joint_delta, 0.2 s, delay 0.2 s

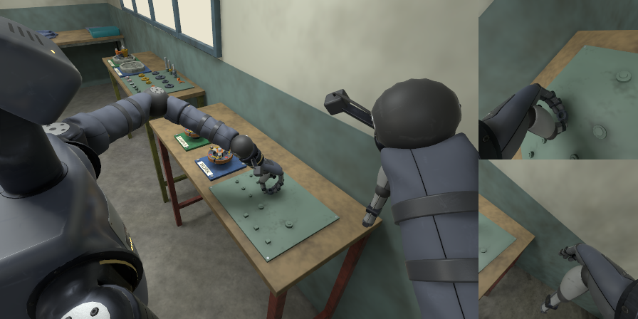R joints 100 60 -63 111 -101 98 -133, 506 -275 356, 0 0 -100, 100 0 0, 96, tips 15 -12 123, 21 106 124, 4 106 125, -13 107 122, -28 104 102. L joints 86 37 -107 94 52 -47 59, 611 127 24, 0 0 -100, -96 29 0, 19, tips 16 -28 124, 23 -62 125, 7 -61 125, -10 -40 61, -21 -40 55. Torso joints 703. Base. Camera 131 -389 672, 45 67 -60, 83 -56 0

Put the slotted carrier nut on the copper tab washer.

L513506506509516489490485t501488497i499506498m500506497r500499496l500500498 B500500500
